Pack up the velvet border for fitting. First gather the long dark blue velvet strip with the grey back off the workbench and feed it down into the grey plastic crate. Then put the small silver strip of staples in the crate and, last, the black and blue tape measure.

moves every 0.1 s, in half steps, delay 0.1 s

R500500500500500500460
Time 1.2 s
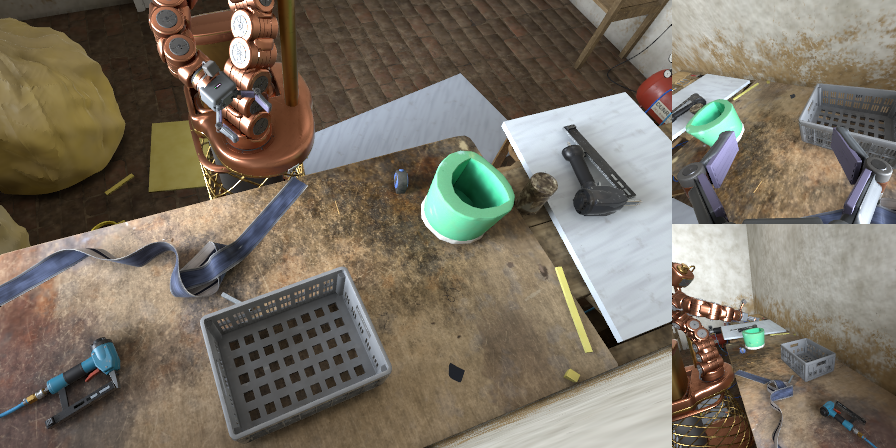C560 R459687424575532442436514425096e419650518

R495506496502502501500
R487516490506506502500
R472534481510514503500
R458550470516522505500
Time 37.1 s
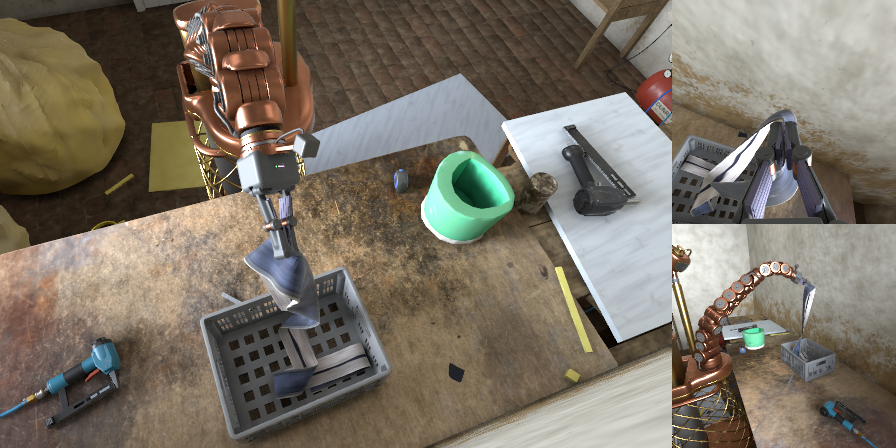C560 R486636321524546414428449453002e453631426

hold
hold
hold
hold
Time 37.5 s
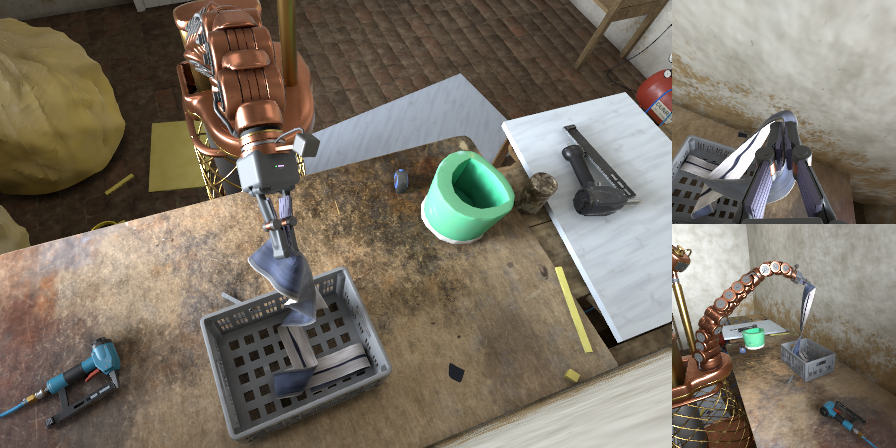C560 R486635321524545414428449453002e453631426

hold
hold
hold
hold
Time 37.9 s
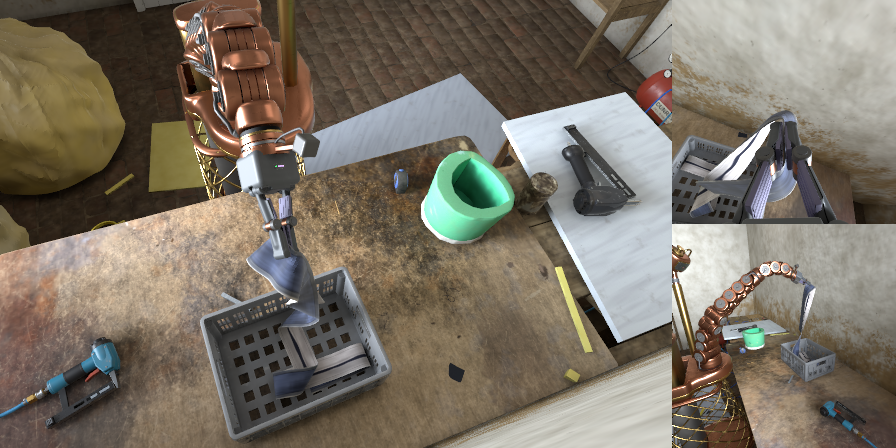C560 R486635321524545414428449453002e453631426

hold
hold
hold
hold
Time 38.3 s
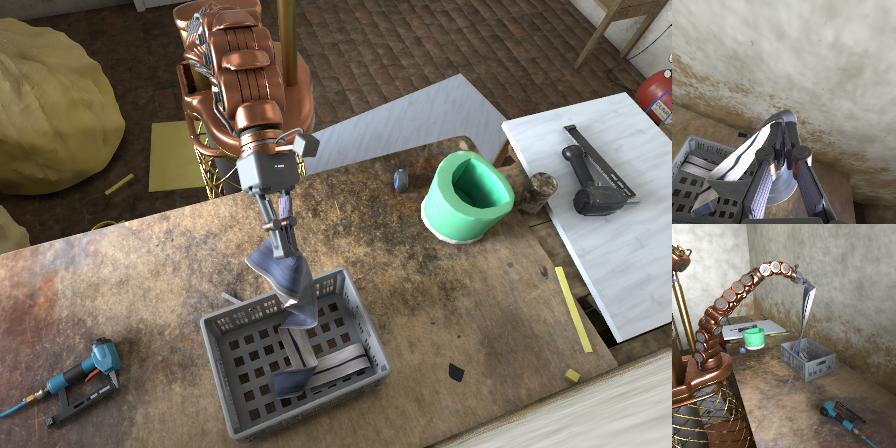C560 R486635321524545414428449453002e453631426

hold
hold
hold
hold
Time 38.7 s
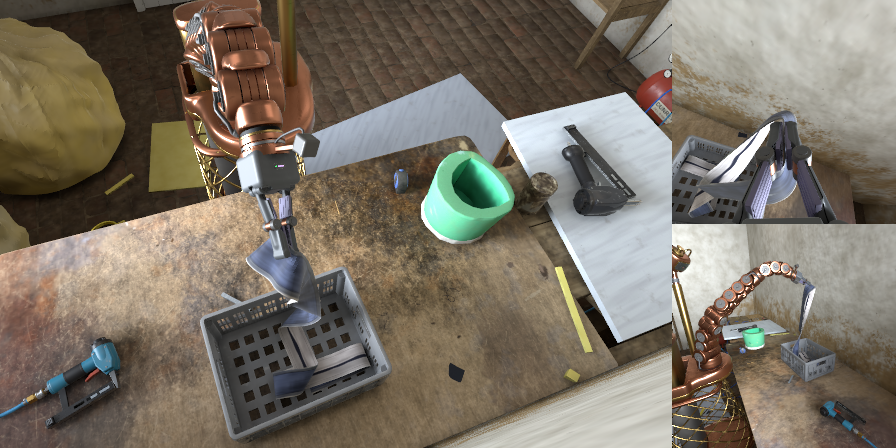C560 R486635321524545414428449453002e453631426

hold
hold
hold
hold
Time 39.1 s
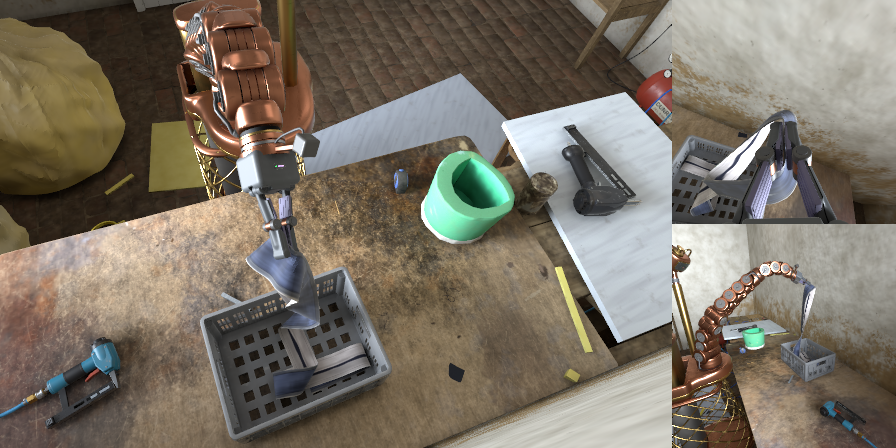C560 R486635321524545414428449453002e453631426

hold
hold
hold
hold
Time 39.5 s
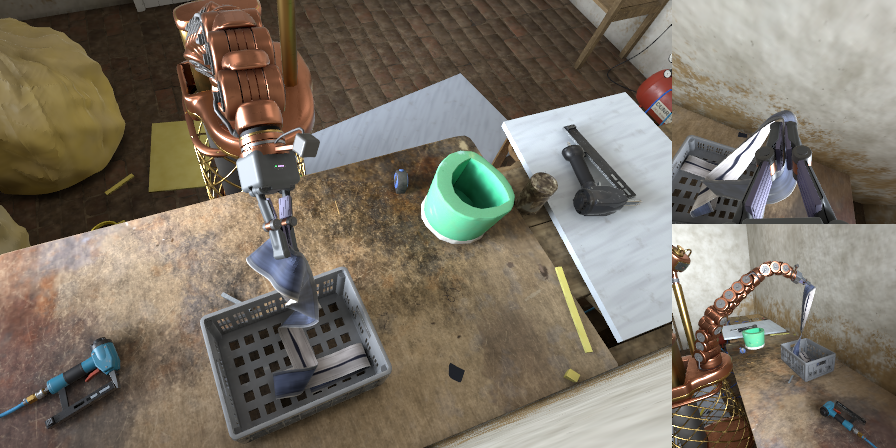C560 R486635321524545414428449453002e453631426

hold
hold
hold
hold
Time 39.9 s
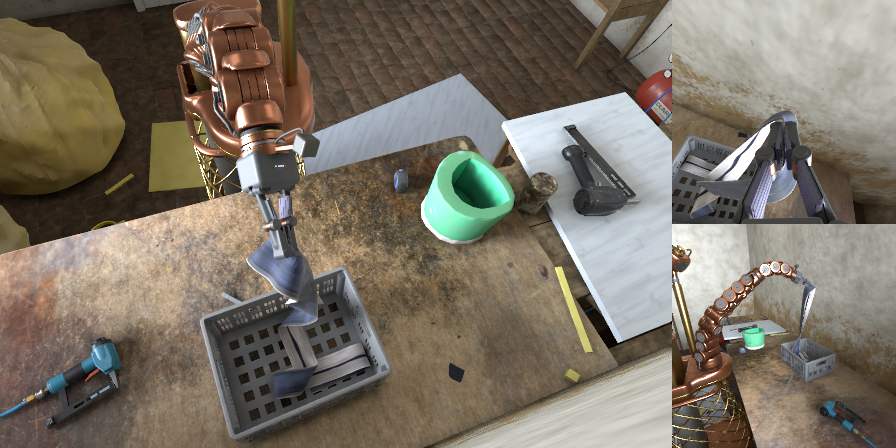C560 R486635321524545414428449453002e453631426

hold
hold
hold
hold
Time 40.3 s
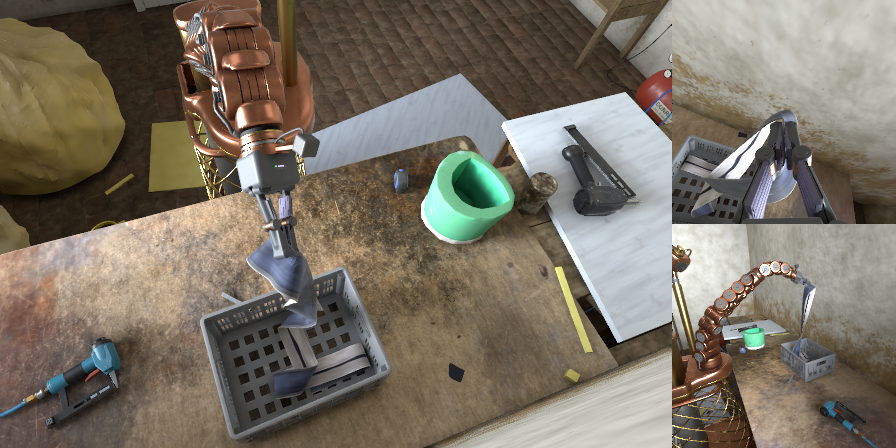C560 R486635321524545414428449453002e453631426

hold
hold
hold
hold
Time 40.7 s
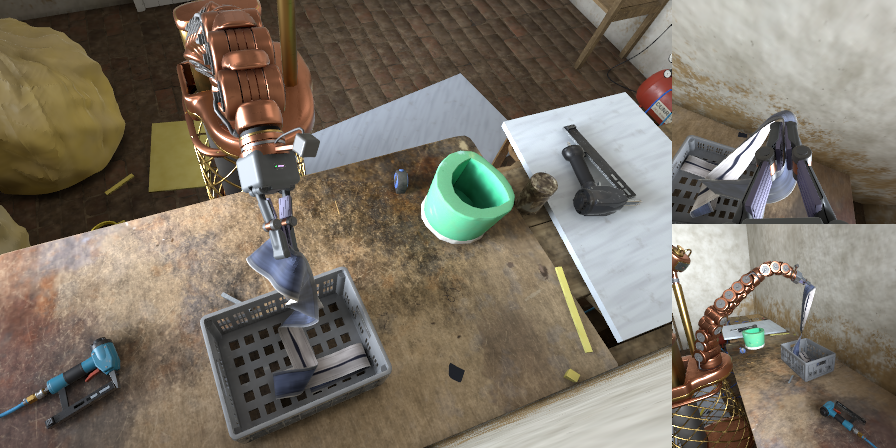C560 R486635321524545414428449453002e453631426

hold
hold
hold
hold
hold
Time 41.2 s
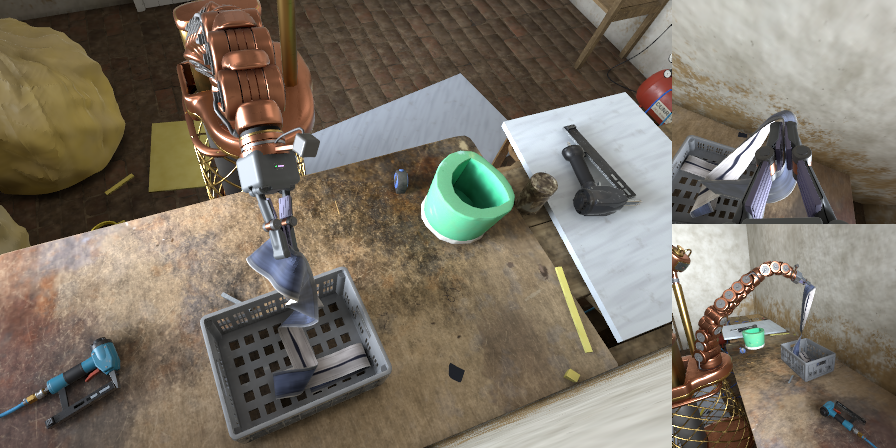C560 R486635321524545414428449453002e453631426

hold
hold
R500516500502500501500
R498538499506500502500
R498566499510500503500
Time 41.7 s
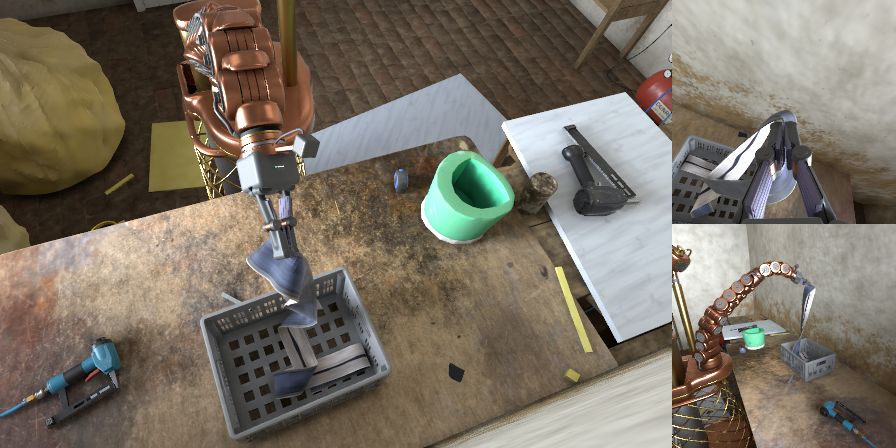C560 R486637321524546414428449453002e453631427

R497592498515500504500
R500606497516500505500
R500608500516500505500
R500606500518502506500e515532487
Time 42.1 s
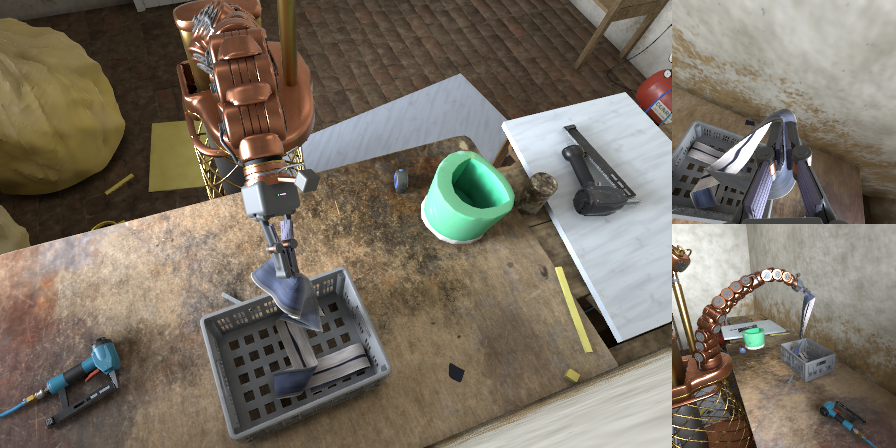C560 R486657320523555420429452448002e458634428

R500606500518502506500e511540483
R498608499516500505500
R498606499518500504500
R498608499518500504500
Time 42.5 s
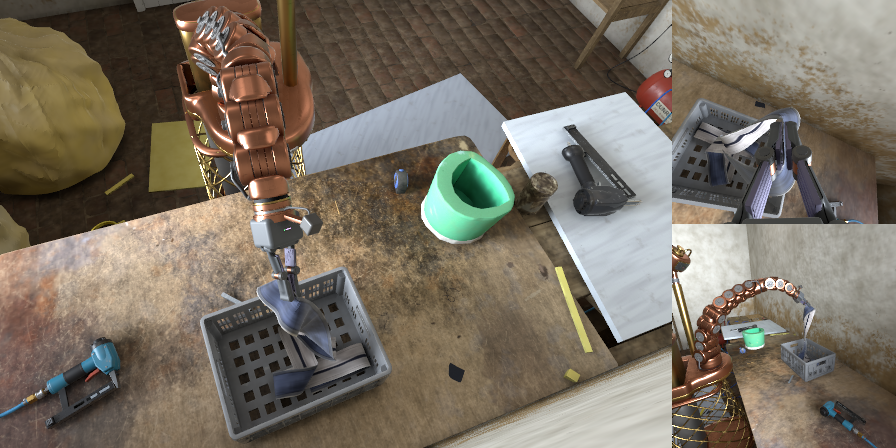C560 R486680320520565427431456442002e461642424

R498608499516500505500
R498608499516500505500
R500604497516500505500
R500604497518500504500e494550462
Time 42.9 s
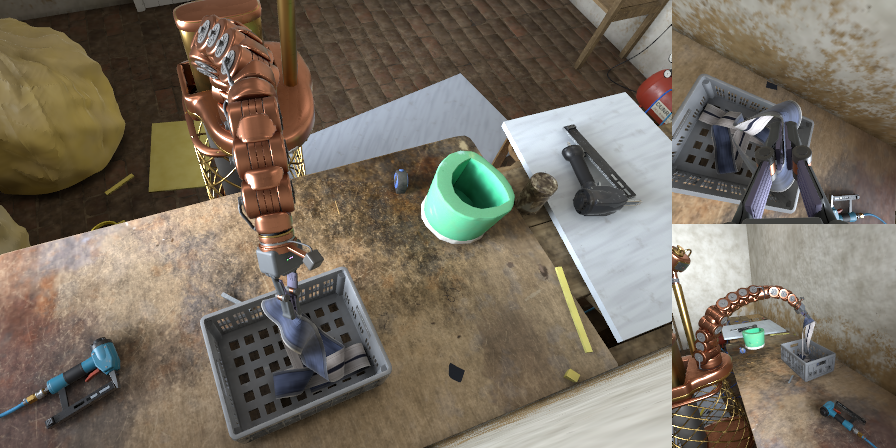C560 R485701319517573434432461438002e462649419

R500604500516500505500e493556464
R498608499515500504500
R498606499515500504500
R498608499516498502500
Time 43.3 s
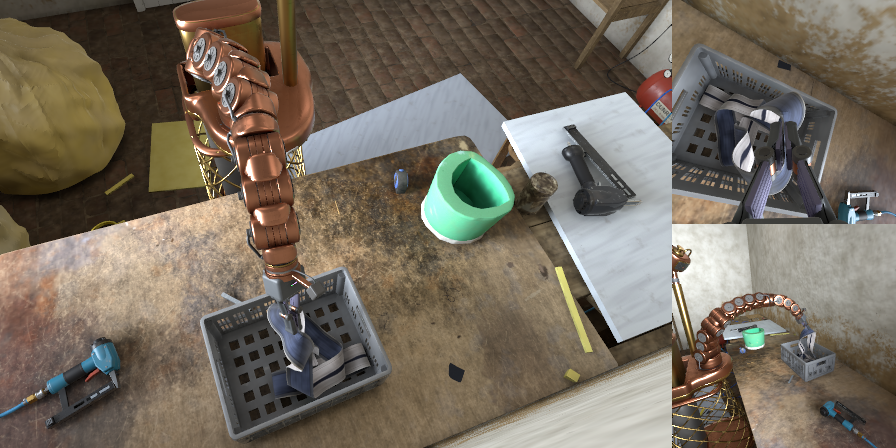C560 R485723319515581443433466434002e461660411

R498602499513500503500
R497594500510500503500e492558468
R500588500509500502500
R498584499509500502500
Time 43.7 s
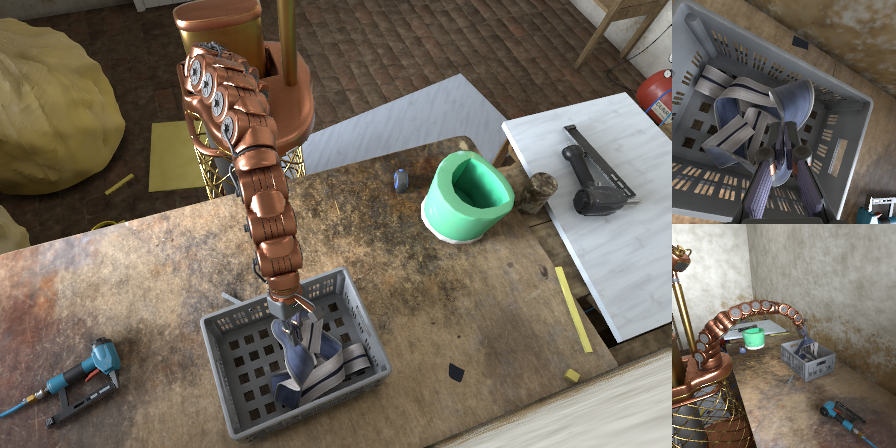C560 R485745318512587452434471431002e460672403

R500586497509500502500
R500584497509500502500
R498586499509500502500e492560471
R500584500506500502500
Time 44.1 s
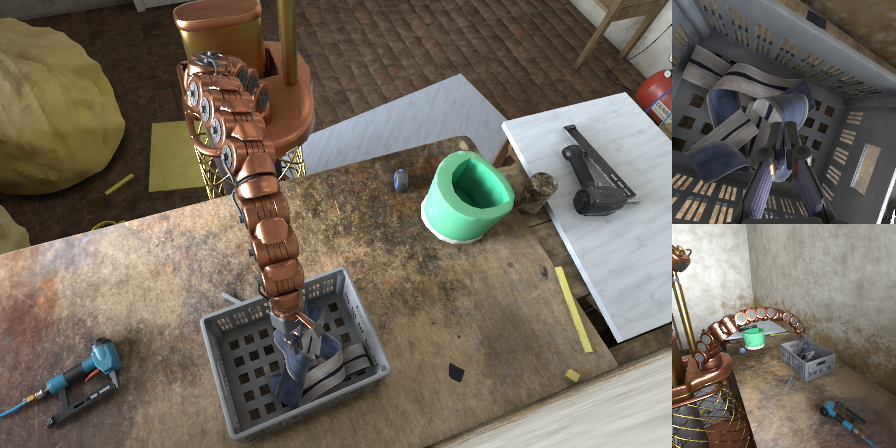C560 R485766318511590459434476429002e459687395

R500582500506500502500
R500564497506500502500
R498546499504500501540
R500520500500500500540
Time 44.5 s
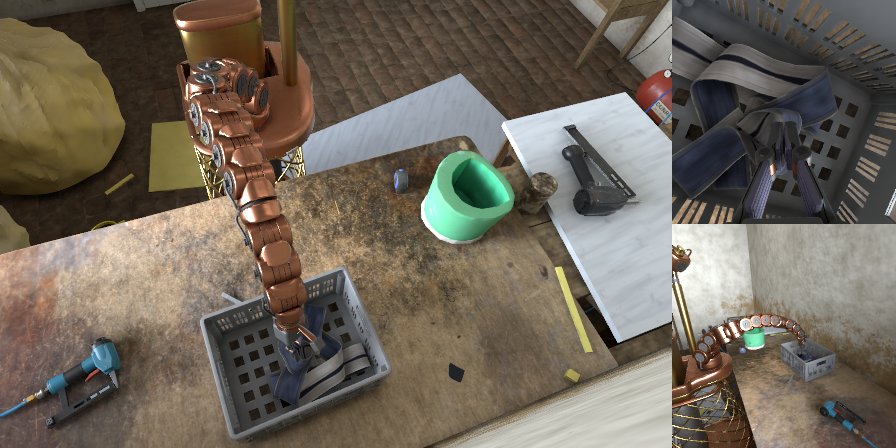C560 R485781318510592463434478428002e459695391

R502504501500500500540
R500500500500500500540
R500500500500500500540
R500498500500500500540
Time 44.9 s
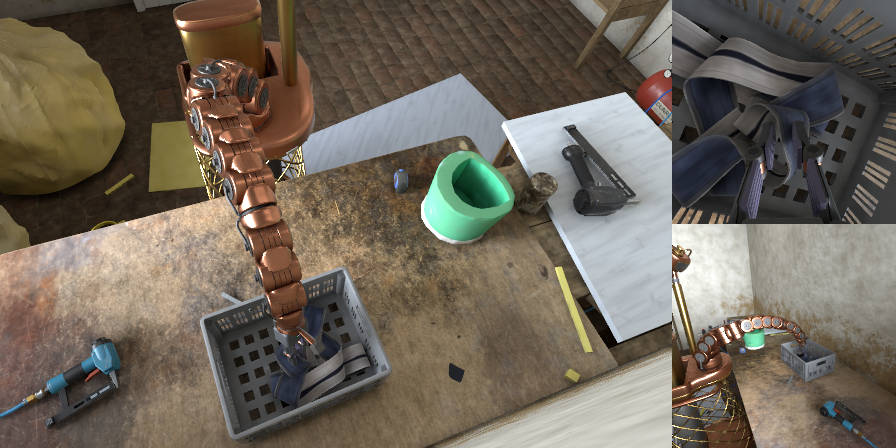C560 R485784318510593463434478428028e459697390

R500498500500500500540
R500500500500500500540
R500500500500500500540
R500500500500500500537
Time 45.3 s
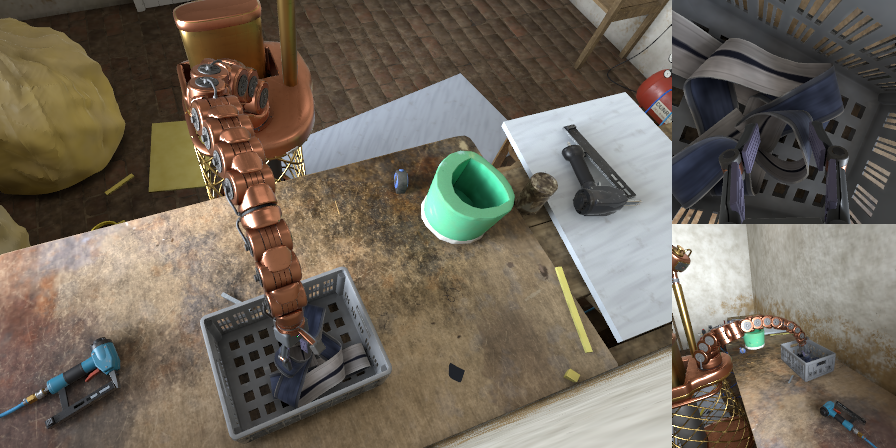C560 R485784318510593463434478428059e459697390

hold
hold
hold
hold
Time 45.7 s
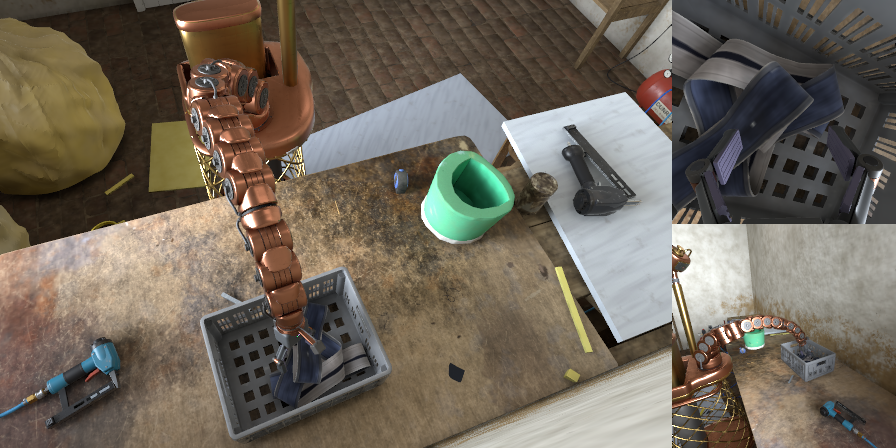C560 R485784318510593463434478428096e459697390

hold
hold
hold
hold
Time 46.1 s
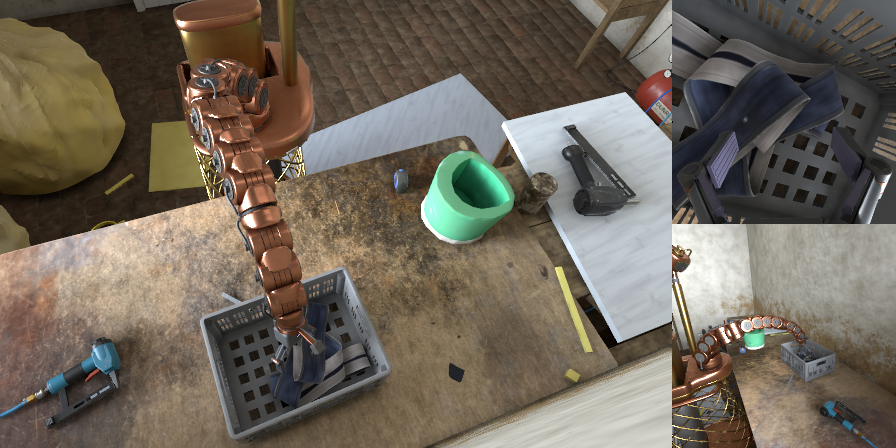C560 R485784318510593463434478428096e459697390

hold
hold
hold
hold
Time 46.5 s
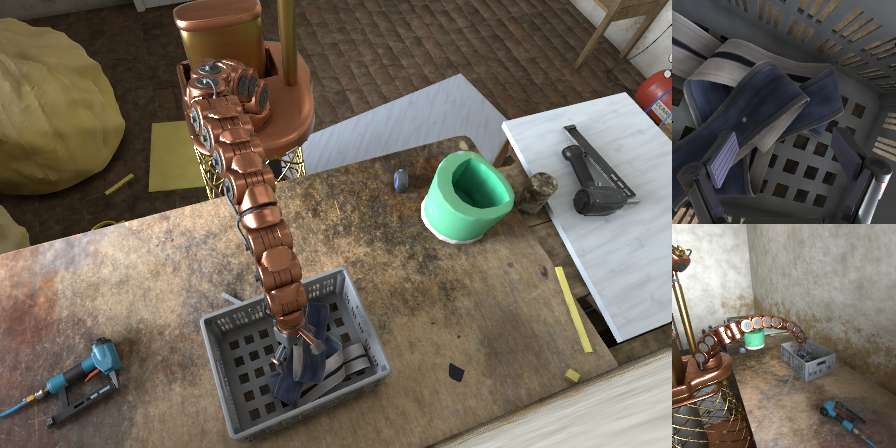C560 R485784318510593463434478428096e459697390

R498484506500498500500
R496464512e495474514
R491434521500496500500e489454527
R489416530503492500500
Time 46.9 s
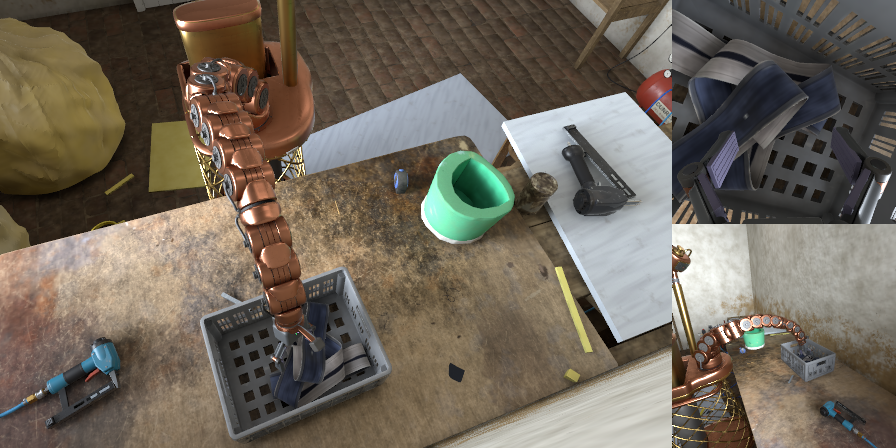C560 R484778320510593463435478427096e458691394

R481410538504492498500
R472418542502492497460
R466434544502492497460
R460456548504492498460
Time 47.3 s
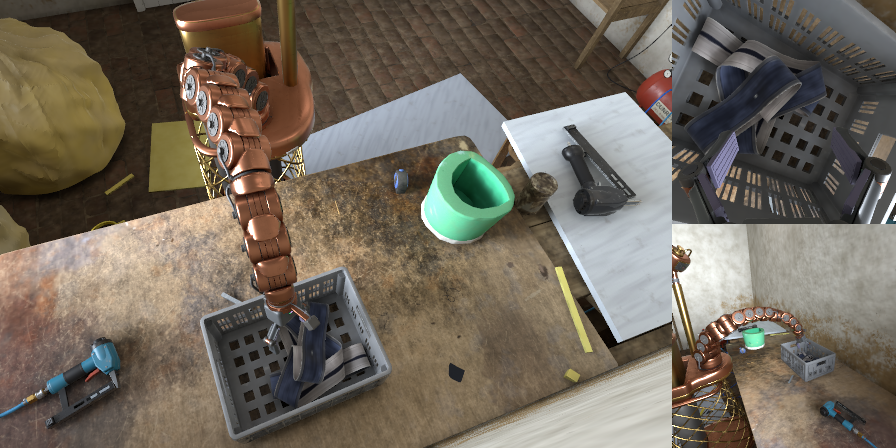C560 R480762326513592464439479424095e456680402

R456466547506494499460e510448543
R448470551503494500460e518450542
R438478561504494498464
R426486566504494498500
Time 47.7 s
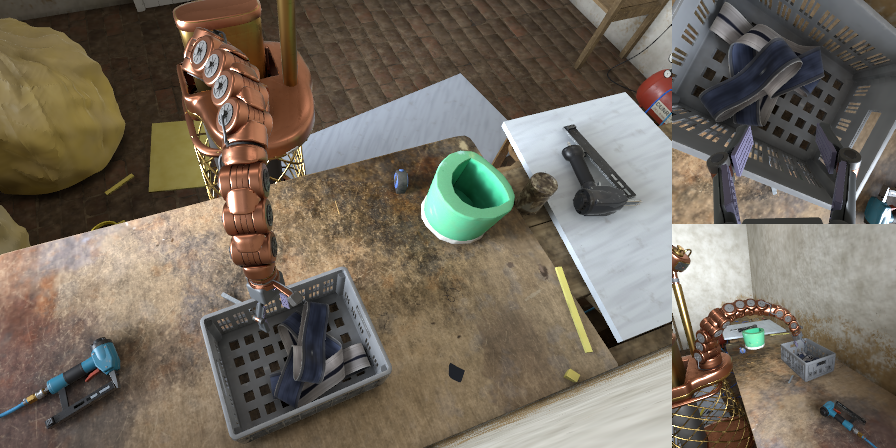C560 R471754336516593466442481421064e458669412

R420500570504494498500
R416514572503494500500
R416530569504492498500e467490517
R421544565502492497500
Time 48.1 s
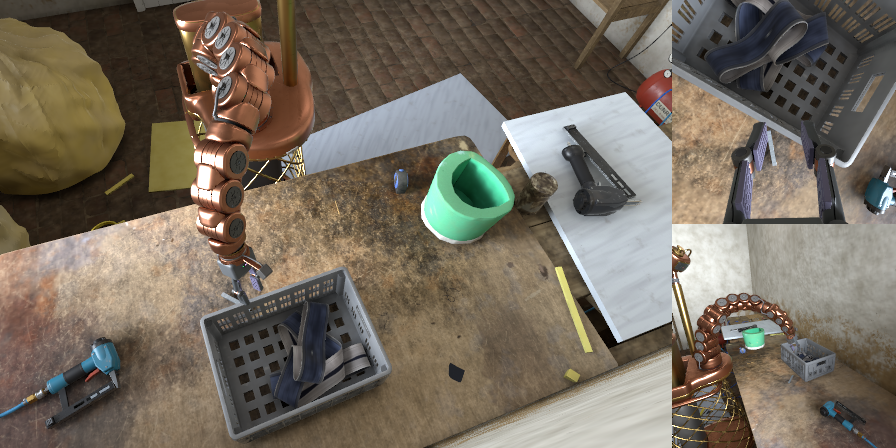C560 R454753350519593467445483418038e456662419

R428560560502490497500
R436576557502490497500
R445586548501490498500
R458580538501490498500e444538474
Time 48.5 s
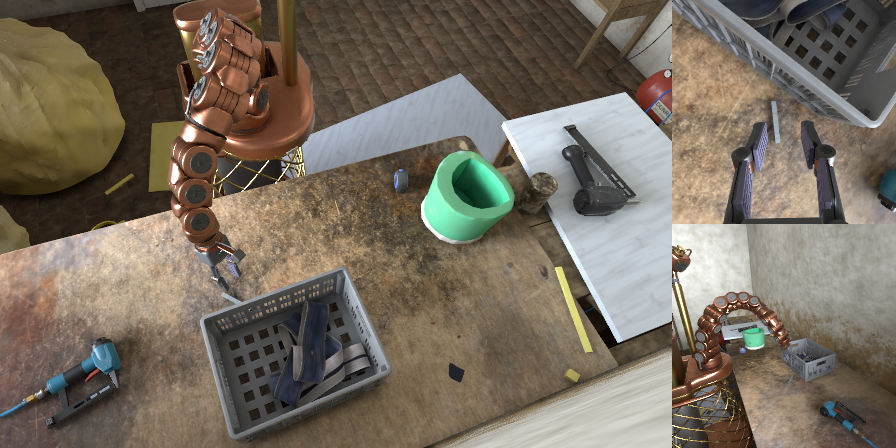C560 R438765363525592469451485414038e444663418

R472564526503492500500
R485538513500496500500
hold
R499504502
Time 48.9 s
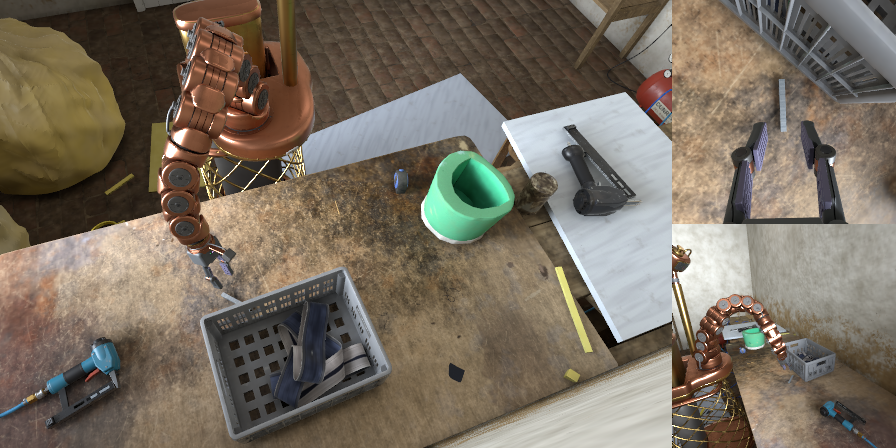C560 R432778369528592471455485412038e434670413

hold
hold
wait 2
R502502501
hold
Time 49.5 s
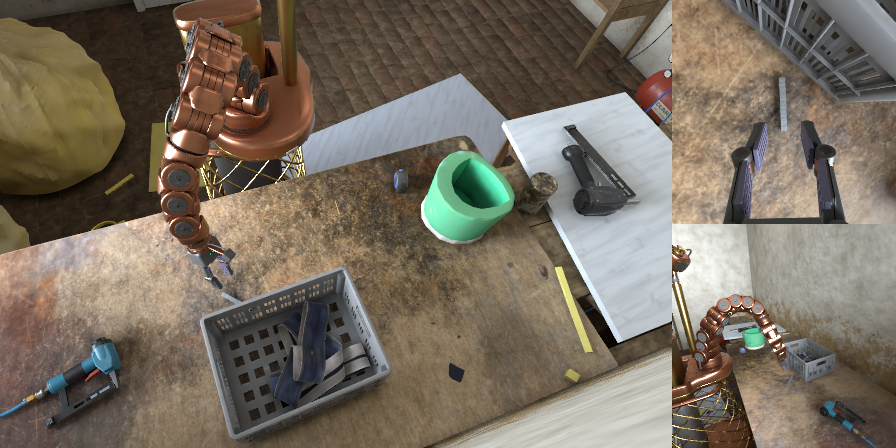C560 R432779369527592471455485412038e434670413

hold
hold
R502510497
R508524493
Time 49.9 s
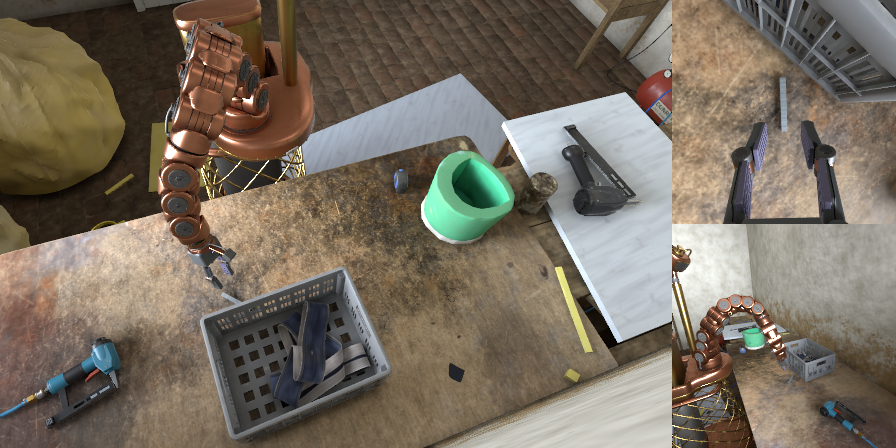C560 R432779369527592471455485412038e434670413

R514546485
R518562481
R519566479
R519564482e505554468
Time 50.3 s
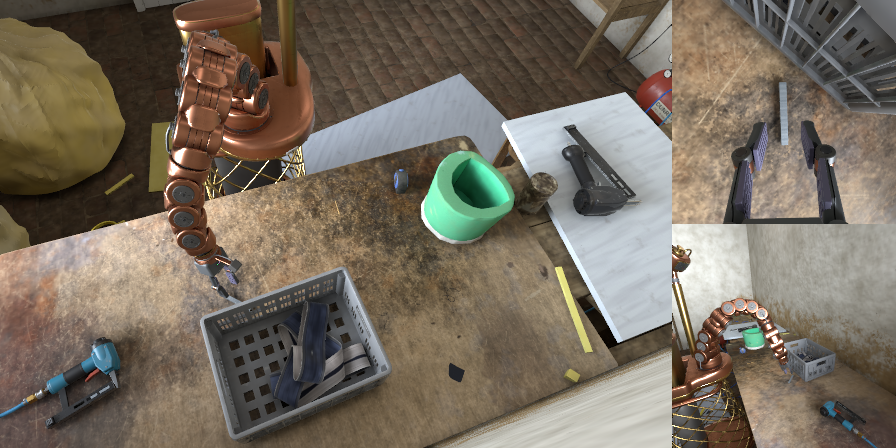C560 R435790366528592471455486412038e432677408

R515552484
R510544487
R507532491
R506522492
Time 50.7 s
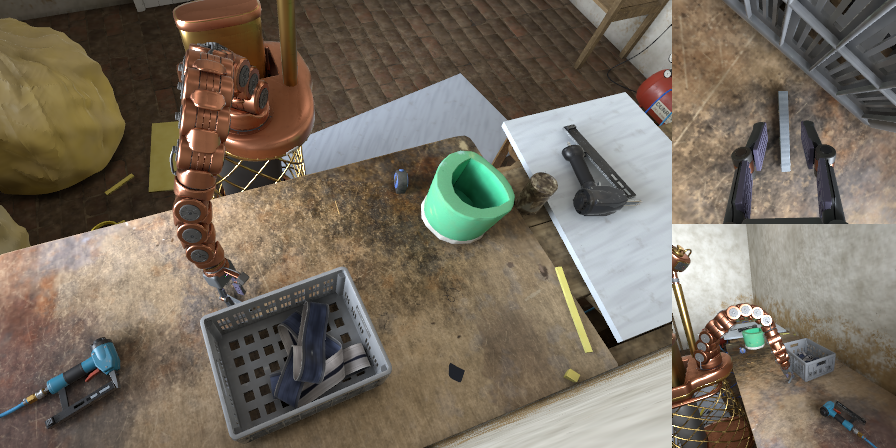C560 R438802362527592471455486412038e432688401

R504512495
hold
hold
R500500500500500500470
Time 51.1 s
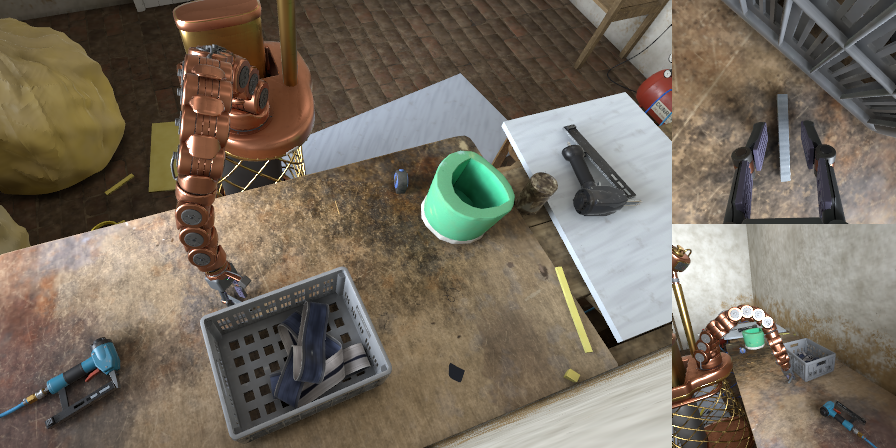C560 R439803362527592471455485412038e432690401

hold
hold
hold
hold
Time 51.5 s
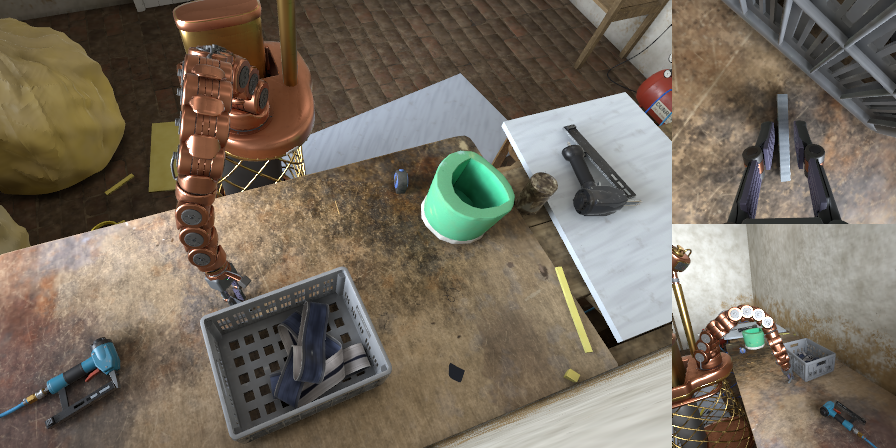C560 R439803362527592471455485412013e432690401

hold
hold
hold
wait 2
R498484503
